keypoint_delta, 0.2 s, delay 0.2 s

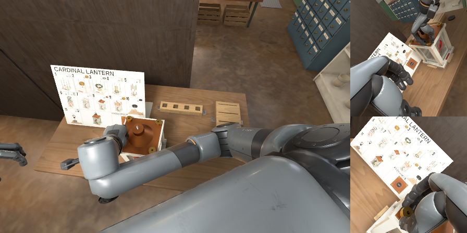R -196 531 219, -1 100 0, -13 0 99, 15, tips 16 29 123, 25 61 125, 6 61 125, -14 43 57. L -434 427 110, 0 100 -1, -60 -1 -80, 45, tips 17 -16 123, 26 -77 125, 6 -77 125, -13 -40 66. Base. Head -23 57. Camera 1595, 0 84 54, 100 0 0

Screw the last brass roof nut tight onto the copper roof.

R501492494511502507484499507t500498500i500501500m500501500r500500500 L500500499t500500500i501500500m500500500r500500500 B500500500
